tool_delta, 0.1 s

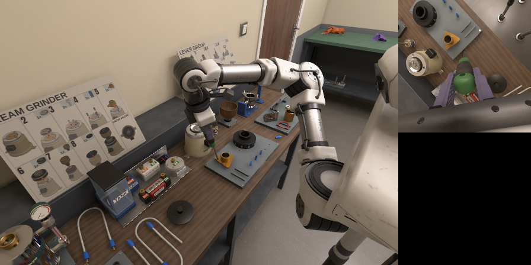R 19 420 553, 21 95 24, 32 16 -93, 31. Base. Camera 697, -1 61 79, 100 2 0

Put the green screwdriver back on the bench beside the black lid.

R492527506502503480497 B500500500
